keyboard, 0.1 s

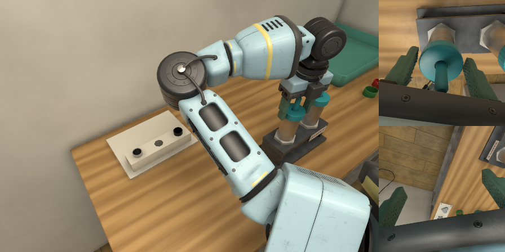R 533 243 372, 0 100 0, -91 0 42, 110. L 269 456 491, -1 100 0, 95 1 31, 66. Base. Camera 643, -3 71 70, 100 4 0

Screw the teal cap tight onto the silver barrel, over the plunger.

L> q12
